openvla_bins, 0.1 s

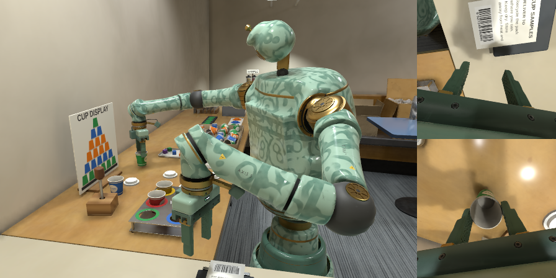R -316 66 1399, 0 96 27, 52 23 -82, 49. L -23 218 637, 0 96 28, -53 23 -82, 57. Base. Camera 518, -1 -96 -28

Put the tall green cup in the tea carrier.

129 115 119 128 128 128 107 128 128 128 128 128 128 132 128 128 128
